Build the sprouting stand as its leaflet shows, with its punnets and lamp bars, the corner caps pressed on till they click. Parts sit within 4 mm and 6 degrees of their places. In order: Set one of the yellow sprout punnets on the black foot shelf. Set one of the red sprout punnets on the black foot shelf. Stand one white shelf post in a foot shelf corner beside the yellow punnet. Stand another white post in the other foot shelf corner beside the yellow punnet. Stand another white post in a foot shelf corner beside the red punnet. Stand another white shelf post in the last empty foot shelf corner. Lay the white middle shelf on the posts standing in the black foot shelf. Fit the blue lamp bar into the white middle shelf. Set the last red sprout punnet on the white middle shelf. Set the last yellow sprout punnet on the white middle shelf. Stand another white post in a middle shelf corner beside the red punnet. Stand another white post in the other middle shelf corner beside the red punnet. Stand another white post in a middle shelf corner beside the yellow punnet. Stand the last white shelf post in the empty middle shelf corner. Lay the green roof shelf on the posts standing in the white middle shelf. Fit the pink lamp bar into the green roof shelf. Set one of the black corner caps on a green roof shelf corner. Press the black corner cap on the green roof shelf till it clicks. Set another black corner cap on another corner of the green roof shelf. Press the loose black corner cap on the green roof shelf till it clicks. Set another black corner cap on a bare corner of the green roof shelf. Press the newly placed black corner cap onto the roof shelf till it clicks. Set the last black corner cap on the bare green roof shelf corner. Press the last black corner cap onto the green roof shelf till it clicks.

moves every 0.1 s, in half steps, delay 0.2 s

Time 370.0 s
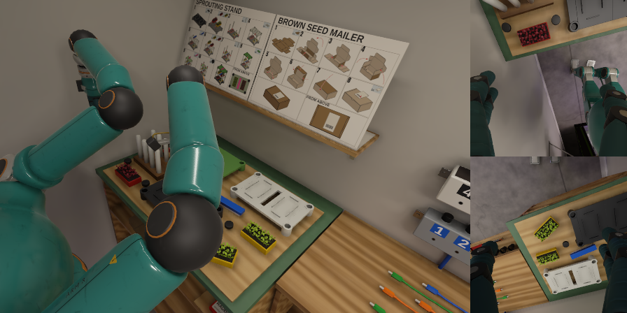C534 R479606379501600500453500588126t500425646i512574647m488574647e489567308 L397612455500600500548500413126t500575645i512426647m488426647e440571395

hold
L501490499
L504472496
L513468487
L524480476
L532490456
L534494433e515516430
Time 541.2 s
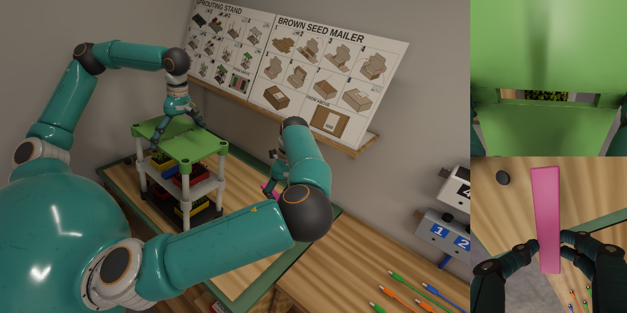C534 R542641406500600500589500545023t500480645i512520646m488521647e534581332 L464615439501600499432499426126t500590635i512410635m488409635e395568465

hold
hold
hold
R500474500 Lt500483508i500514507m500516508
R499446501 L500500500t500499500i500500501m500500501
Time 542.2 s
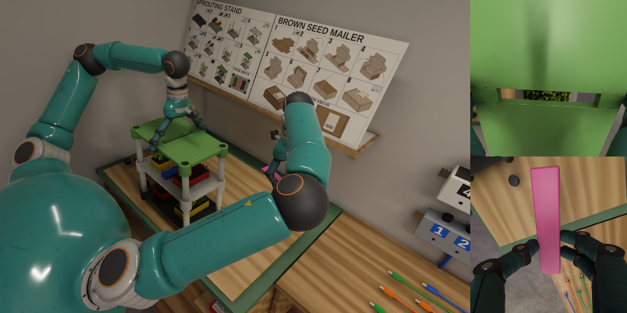C534 R541619407500600499587500550023t500480645i512520646m488521647e529574335 L464616439501600499432500426126t500594632i512407634m488406634e395568466

R458414520499470499500 L493470493500506500500t500506495m500494496
R452436523497466497500 L480468480500516500500
R449456526497464497500 L467474468501526501500t500496504i500504503m500505503e492500503
R449474526497462500500 L457476458501532501500t500488510i500513508m500513508e490502504
R449486526497462500500 L453478457500536500500t500488510m500513508e483496500
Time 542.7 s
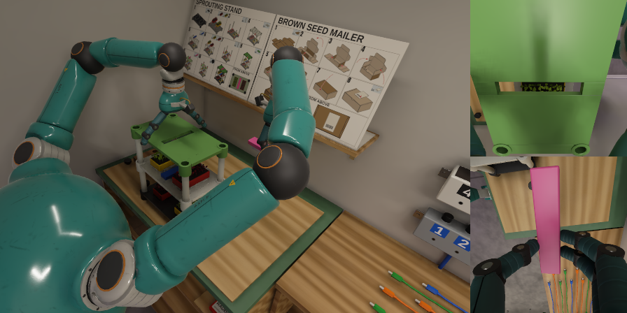C534 R529599412503600498570500572023t500480645i512520646m488521647e522567344 L460609434501600499424500434126t500601626i512398629m488399629e394567465

R451496525496464499500 L451476453500538500500t500487510i500511507m500512508
R448500525497464497500 L450474451499538501500t500489508i500509506m500510506
R448504525497464500500e482492524 L450474451499536501500t500489508i500514509m500513509e496498501
R449504526497464500500 L451474453500536500500t500489507i500514508m500513508e501500501
R449502526497464500500 L453476454501538501500t500489505i500513506m500512506e499494496
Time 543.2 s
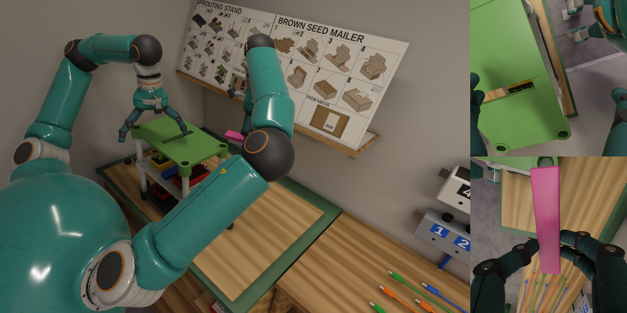C534 R516598419505600496541502591023t500480645i512520646m488521647e517565352 L447602422501600499407500464126t500584640i512415640m488416641e390565465

R448504525497462500500 L451476453500538503500t500489503i500512503m500514503
R449504523496462501500 L451474453499538501500i500510501m500512501
R451502525496464501500 L451474453500538500500i500513501m500512500e506492491
R449502526496464499500 L451476453500536500500t500498500i500512500m500511500e515496493
R451502525496464499500 L454478455500534503500t500495500i500512500m500511500
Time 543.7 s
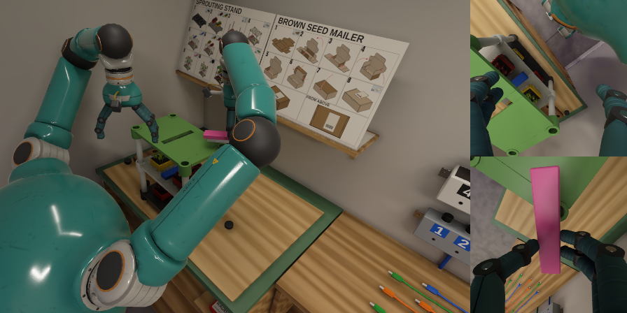C534 R502599426506600494508505600023t500480645i512520646m488521647e512565360 L434596408501600500400501499117t500570646i512434647m488436647e390563462

R449502523496464501500 L463482464500528503500t500490500i500512500m500511500
R449504523496464501500 L474486475500520500500t500490500i500512500m500511500
R449504526496462501500 L487492487500512500500t500490500i500512500m500511500
R449504526494464500500e464500534 L496498496t500492500i500512500m500512500
R451502525494464500500e461498532 L500500500499500501500t500491499i500512500m500512500
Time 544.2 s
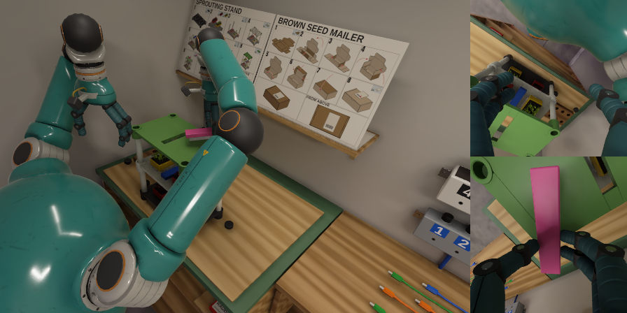C534 R488599432509599492473510596023t500480645i512520646m488521647e504566369 L425591400501600501402500522089t500559646i512452647m488452647e392561460

R448502525494464500500 Lt500491499i500512500m500512500
R448502525496464501500 Lt500490500i500511500m500511500
R449504526496464501500 Lt500490500i500505500m500505500
R454504525496464501500 Lt500490500i500504500m500505500
R454504522493466502500 Lt500490500
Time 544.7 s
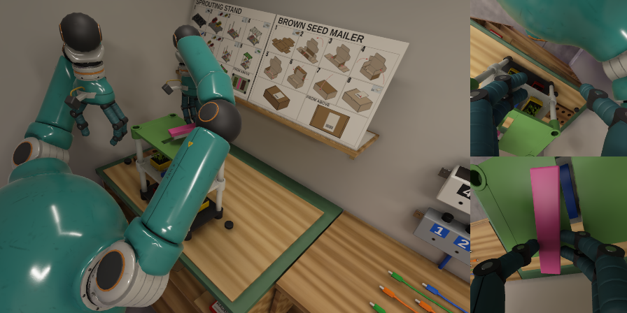C534 R475600439511599491443514581023t500480645i512520646m488521647e494567379 L425591400500600500402500522060t500545646i512468647m488467647e392561460

R465506516496476501500 Lt500492500i500501500m500501500
R479508510497484500500t500514495i500488496m500487495 Lt500491498i500509498m500509498
R492504506 Lt500497500i500501500m500501500
Lt500494499i500505499m500505499
R499500499 Lt500498501i500497501m500497501
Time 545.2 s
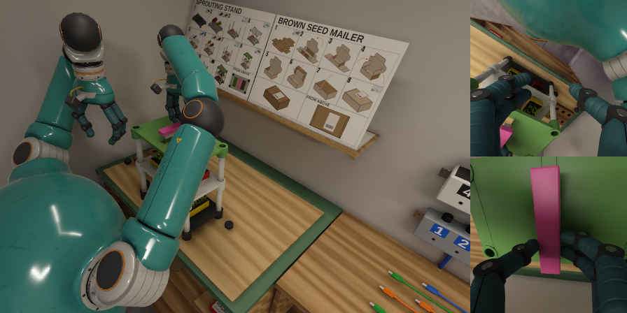C534 R467602443513599489428517567023t500480645i512520646m488520646e487569384 L425591400500600500402500522042t500533645i512473646m488473646e392561460

hold
hold
R501504493504502504500 Lm500498500
R501510487507504507500e532492478
R501516490
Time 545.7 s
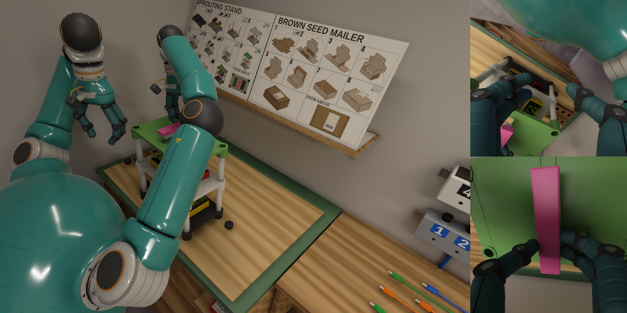C534 R466602442512599490428515568023t500480645i512520646m488520646e488569383 L425591400500600500402500522043t500531645i512471647m488471647e392561460

R500520497
R499524501
R500522500
R501512499
hold
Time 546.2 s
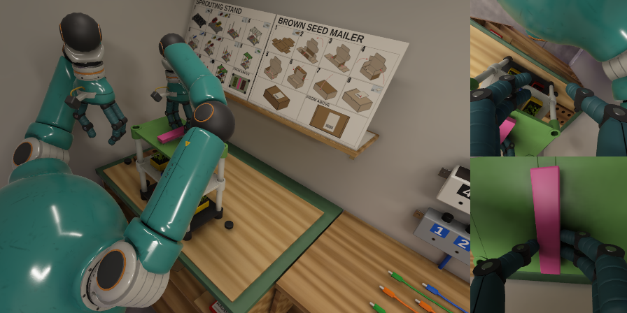C534 R466608441510599492429512569023t500480645i512520646m488520646e493569381 L425591400500600500402500522043t500531645i512471647m488470647e392561460

R500502500
hold
Rt500511496i500491497m500491497
Rt500504499i500497499m500497499
R500500500t500499500i500501500m500501500
Rt500498500i500502500m500502500
Rt500497500i500503500m500503500
